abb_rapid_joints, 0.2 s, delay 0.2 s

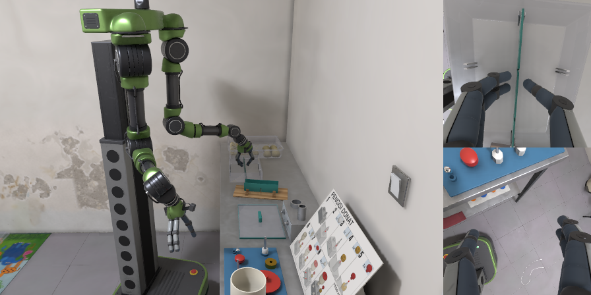R joints 55 -17 109 32 -100 38, 321 -438 918, 32 -28 -91, -16 -96 24, 126, tips 0 -75 146, 12 74 147, -12 74 147. L joints 33 -10 93 9 -42 150, 401 443 853, -3 19 -98, 98 20 1, 20, tips 0 19 146, 12 -18 146, -12 -18 147. Torso joints 786. Base. Camera 693 -1421 1672, -21 91 -36, 98 22 -1
T_ROB_R: MoveAbsJ [54.8,-16.6,109.3,31.6,-99.5,38.5], vmax, fine, tool0;
T_ROB_R: g_MoveTo 126.1;
T_ROB_R: Set_thumb [0.0,-74.9,145.6];
T_ROB_R: Set_index [11.5,73.7,146.7];
T_ROB_R: Set_middle [-11.5,73.7,146.7];
T_ROB_L: MoveAbsJ [32.7,-10.2,92.9,8.6,-41.5,150.2], vmax, fine, tool0;
T_ROB_L: g_MoveTo 19.6;
T_ROB_L: Set_thumb [0.0,18.8,145.7];
T_ROB_L: Set_index [11.5,-17.9,146.4];
T_ROB_L: Set_middle [-11.5,-17.9,146.9];
Set_torso [786.4];
Set_base [0.0,0.0,0.0];

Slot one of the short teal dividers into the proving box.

T_ROB_R: Set_index [11.5,73.6,146.8];
T_ROB_R: Set_middle [-11.5,73.6,146.8];
T_ROB_L: MoveAbsJ [32.4,-12.2,103.2,18.9,-52.0,138.4], vmax, fine, tool0;
T_ROB_L: g_MoveTo 19.9;
T_ROB_L: Set_thumb [0.0,18.9,145.6];
T_ROB_L: Set_index [11.5,-18.9,146.4];
T_ROB_L: Set_middle [-11.5,-17.8,146.9];
Set_base [0.1,-0.1,0.0];
